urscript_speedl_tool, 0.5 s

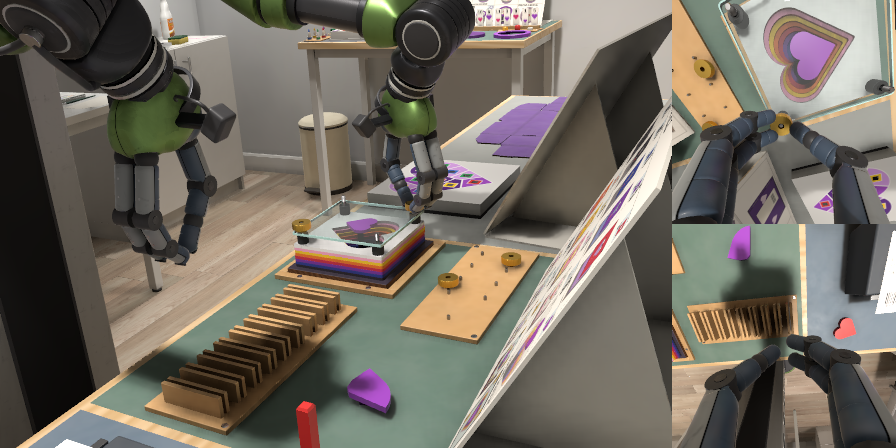R -162 243 619, 0 100 0, -49 0 -87, 7, tips 0 -13 145, 12 11 146, -12 11 146. L 76 336 952, 3 100 -4, -55 5 84, 13, tips 0 15 144, 12 -17 147, -12 -13 146. Base. Camera 414, -3 36 93, 100 8 0

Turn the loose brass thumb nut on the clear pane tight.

speedl(in_tool([0.001, -0.001, 0.000, 0.00, 0.00, 0.00]), a=5) # right
rq_move(241) # right
set_thumb([0.000, 0.000, 0.000]) # right
set_index([0.000, 0.000, 0.000]) # right
set_middle([0.000, 0.000, 0.000]) # right
speedl(in_tool([-0.001, 0.000, 0.000, -0.01, 0.01, 0.26]), a=5) # left
rq_move(254) # left
set_thumb([0.000, 0.000, 0.000]) # left
set_index([0.000, 0.005, -0.002]) # left
set_middle([0.000, -0.003, 0.003]) # left
set_base([0.000, 0.000, 0.000])
